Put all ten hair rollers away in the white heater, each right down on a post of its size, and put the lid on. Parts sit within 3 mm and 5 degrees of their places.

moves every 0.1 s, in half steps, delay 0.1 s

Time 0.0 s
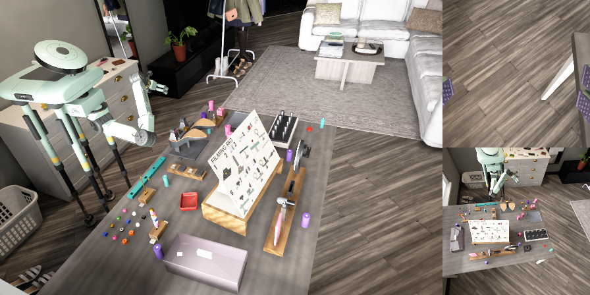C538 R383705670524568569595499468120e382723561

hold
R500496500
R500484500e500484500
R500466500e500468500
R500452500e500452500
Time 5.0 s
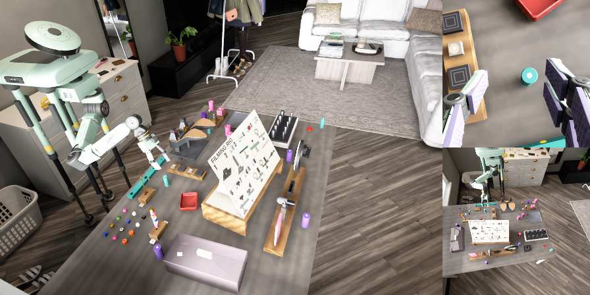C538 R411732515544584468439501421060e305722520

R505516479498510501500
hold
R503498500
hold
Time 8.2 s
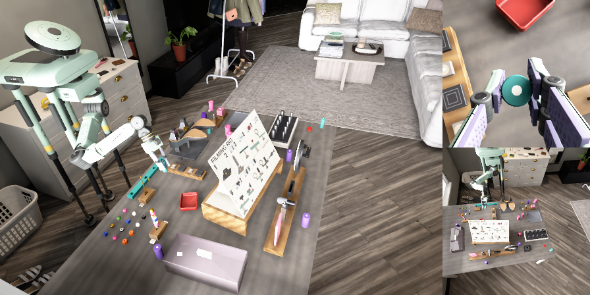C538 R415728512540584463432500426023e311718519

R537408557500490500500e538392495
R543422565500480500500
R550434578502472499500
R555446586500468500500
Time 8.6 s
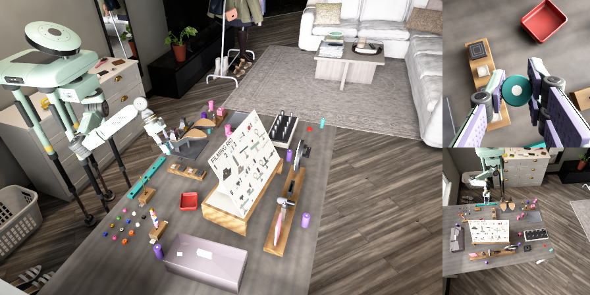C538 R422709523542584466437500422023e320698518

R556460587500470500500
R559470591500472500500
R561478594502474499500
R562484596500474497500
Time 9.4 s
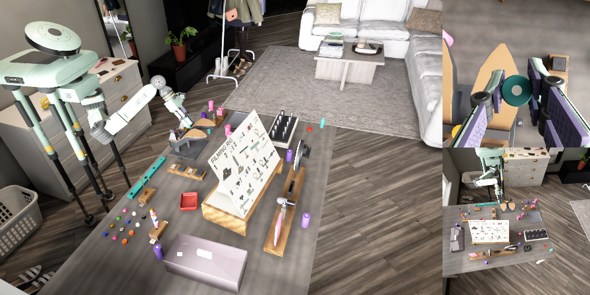C538 R447696561552584485473500404023e347687528

R559488595500476497500
R561488594500474497500e564494550
R563492597499474498500e567496558
R562500596500474500500
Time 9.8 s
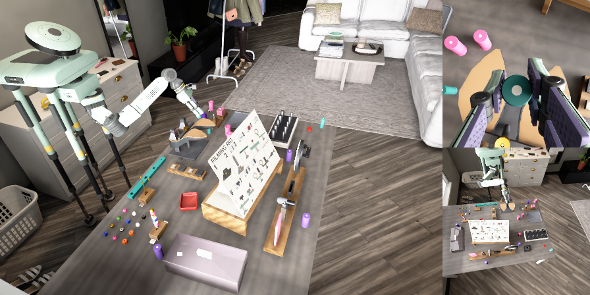C538 R460694581554584495490500400023e361684538

R560508597502474499500
R559516595502474499500
R559528591500474497500
R558540589500472497500
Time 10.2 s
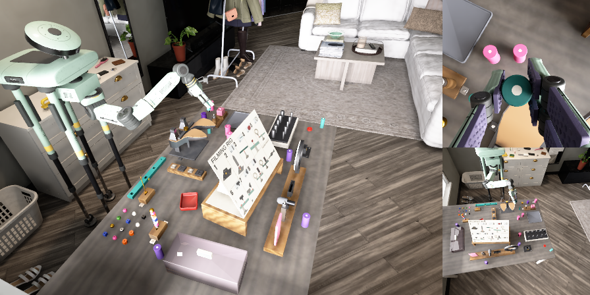C538 R473695602553585505509500400023e374683552

R553552583500474497500
R551562579499474498500
R545566568499476498500
R541570562502476499500
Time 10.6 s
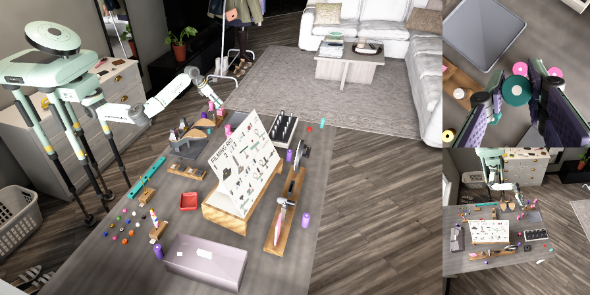C538 R485705619552584515528500404023e383687564

R532560549502482499500
R522546531500488500500
R511524516499494498500
R503510505
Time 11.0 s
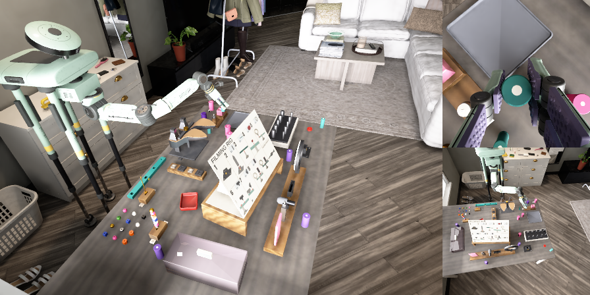C538 R492717630549584522541500409023e388693572

hold
hold
hold
Re497482495
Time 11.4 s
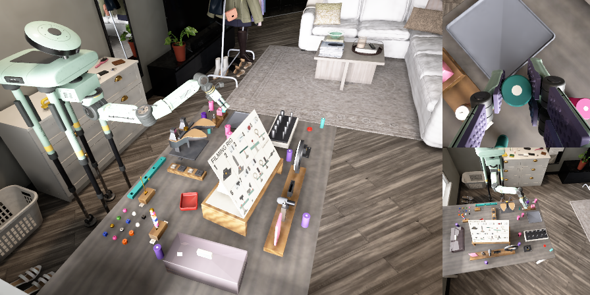C538 R492719631549584522542500409023e388694572

R500500500e494460492
Re491448491
Re488442494
Re488442496
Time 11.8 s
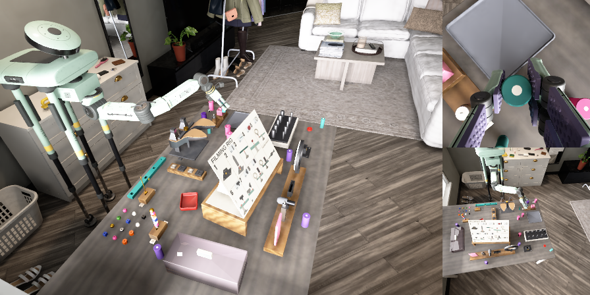C538 R492719631549584522542499409023e387687571

Re490444502
Re489448505
hold
hold
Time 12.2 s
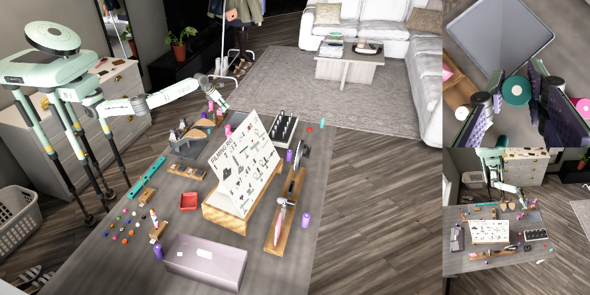C538 R492719631549584522542499409023e384676571

hold
hold
hold
B504501499
B512502497
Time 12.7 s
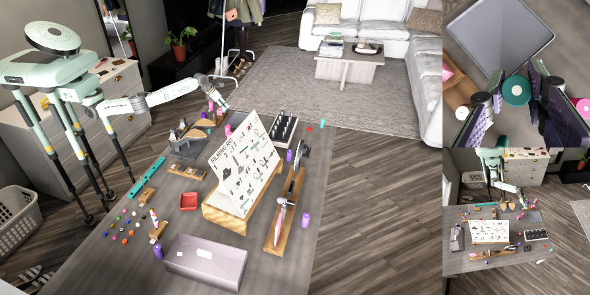C538 R492719631549584522542500409023e384674571

B523504495
B534506492
B545508490
B553510488
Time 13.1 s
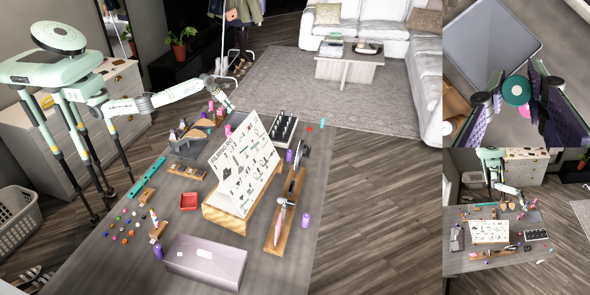C538 R503718626550584521540499408023e392674569

B559511487
B563512485
B567512484
B568512484
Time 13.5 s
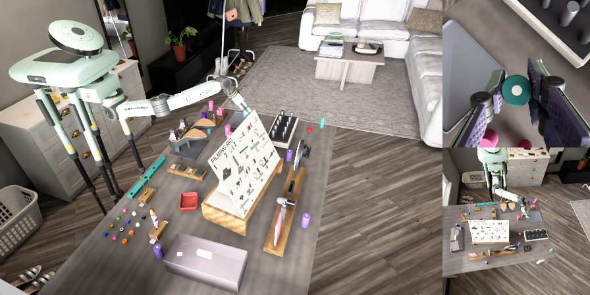C538 R528718613551584519537499407023e414674561

B567512485
B564511485
R500500500 B559510486
B552509488
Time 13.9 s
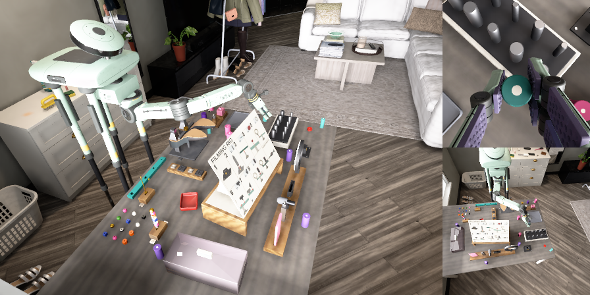C538 R556719597551584517532500405023e440675551

B545509490
B537507492
B526505494
B514502496
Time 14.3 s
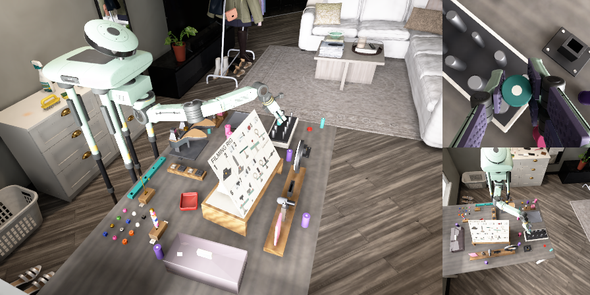C538 R574719587552584516530500405023e457675543

hold
hold
hold
hold
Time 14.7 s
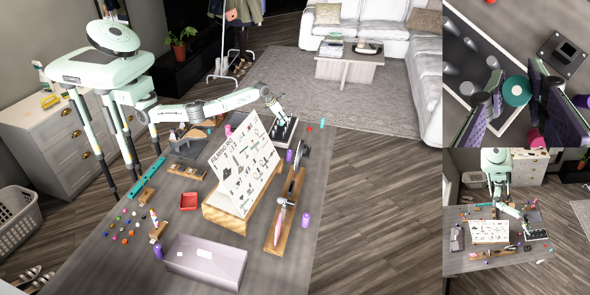C538 R575719585552584516529500404023e460675541

hold
R512522504
R522542507
R522554507
